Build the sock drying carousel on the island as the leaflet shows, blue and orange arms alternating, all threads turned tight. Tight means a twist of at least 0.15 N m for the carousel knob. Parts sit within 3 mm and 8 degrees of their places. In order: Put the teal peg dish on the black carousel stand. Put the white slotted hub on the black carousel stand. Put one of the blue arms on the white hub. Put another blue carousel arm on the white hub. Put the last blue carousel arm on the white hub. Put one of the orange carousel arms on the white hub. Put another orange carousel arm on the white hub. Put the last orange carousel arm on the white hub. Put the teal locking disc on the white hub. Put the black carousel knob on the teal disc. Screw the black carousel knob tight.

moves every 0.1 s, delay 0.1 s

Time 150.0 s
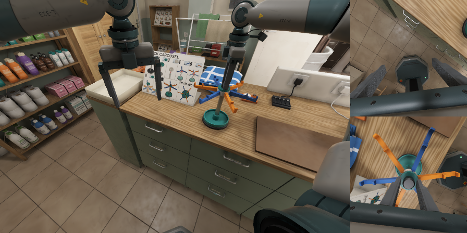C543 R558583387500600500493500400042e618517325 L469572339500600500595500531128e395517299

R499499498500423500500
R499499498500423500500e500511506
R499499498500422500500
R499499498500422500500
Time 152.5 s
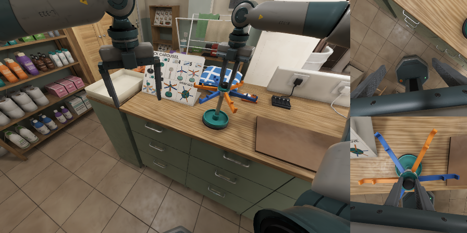C543 R558583387500600500572500431031e618519326 L469572339500600500595500531128e395517299

R498498498500575500500
R498498499500575500500e494491500
R498498499500575500500
R498498499500576500500
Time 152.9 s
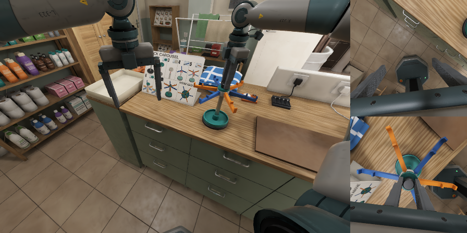C543 R558583387500600500500500400031e617516325 L469572339500600500595500531128e395517299

R498498499500576500500e492488499
R498498499500576500500
R498498500500575500500
R498498500500575500500e491487498
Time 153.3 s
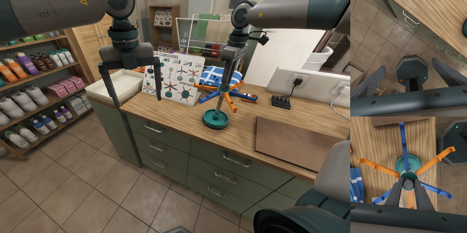C543 R558583387500600500427500432031e616512324 L469572339500600500595500531128e395517299

R498498500501576500500
R498498500501576500500
R498498500501576500500e489484497
R499498500501575500500
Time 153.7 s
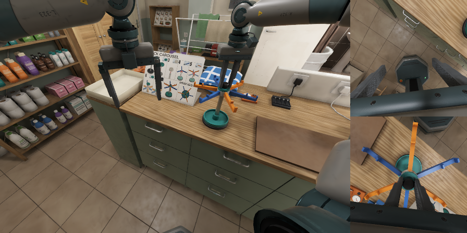C543 R558583386500600499400500507031e613507322 L469572339500600500595500531128e395517299

R499498500501575499500
R499498500501576499500e485481497
R499498500500576499500
R499497500500577500500
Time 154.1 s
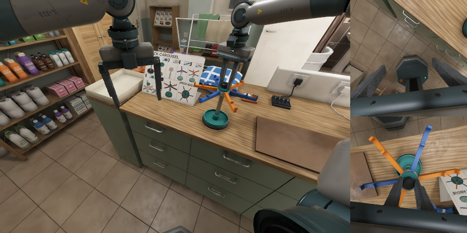C543 R558584387500600500436500577031e610501321 L469572339500600500595500531128e395517299

R499497500501573500500
R499497499501554500500e485486498
R499498499501532500500
hold
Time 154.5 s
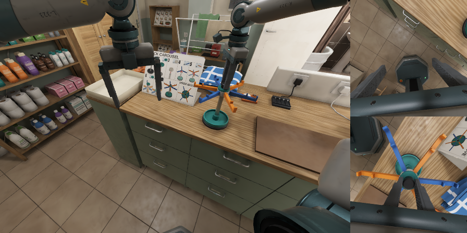C543 R558583387500600500501500600031e606495318 L469572339500600500595500531128e395517299

R500498499500507500500
hold
hold
R499498499500501500517
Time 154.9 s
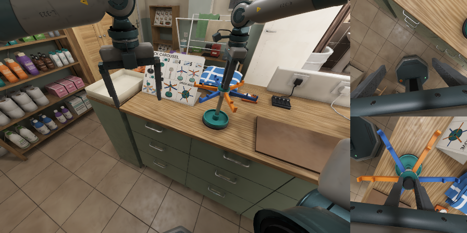C543 R558583387500600500508500600031e605494318 L469572339500600500595500531128e395517299

hold
hold
hold
R500497498
R500489498e501503502
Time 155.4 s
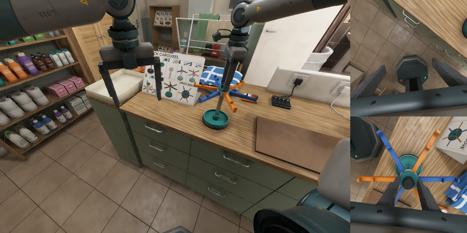C543 R558583387500600500509500600048e605494318 L469572339500600500595500531128e395517299

R499478498e504504501
R497462495e507504499
R495449489e506500495
R492443481e503492490
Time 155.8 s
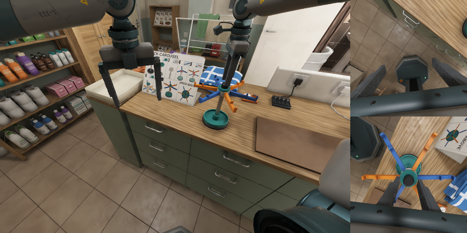C543 R558576386500600500509500600048e607495317 L469572339500600500595500531128e395517299

R490443475e499485486
R490452475e496484486
R491463479e495486490
R494478486e495492495
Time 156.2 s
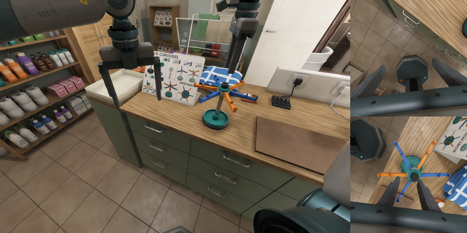C543 R555560380500600500509500600048e608491313 L469572339500600500595500531128e395517299

Re496496499
R498495496
hold
hold
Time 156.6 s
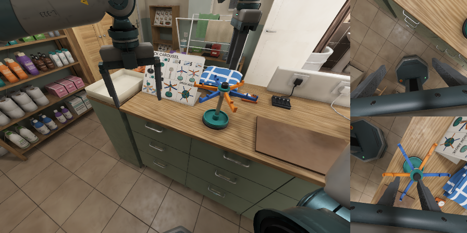C543 R554556378500600500509500600048e608489310 L469572339500600500595500531128e395517299

hold
hold
hold
hold
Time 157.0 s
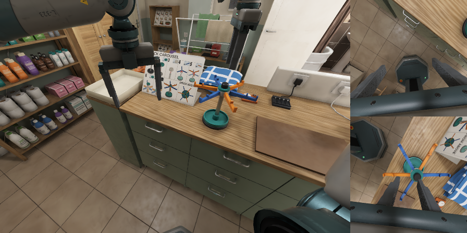C543 R554556377500600500509500600048e608488311 L469572339500600500595500531128e395517299

hold
hold
hold
hold
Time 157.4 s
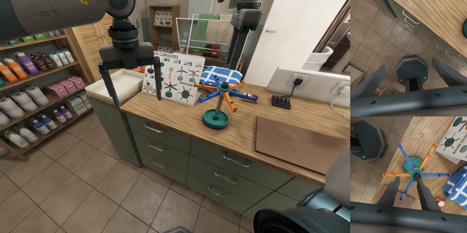C543 R554556378500600500509500600048e608488310 L469572339500600500595500531128e395517299

hold
hold
hold
hold
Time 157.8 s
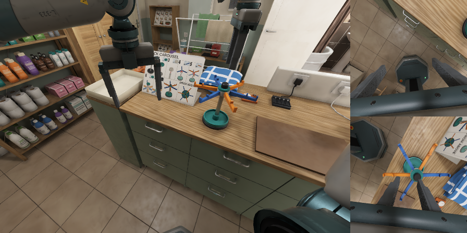C543 R554556378500600500509500600048e608488310 L469572339500600500595500531128e395517299

done
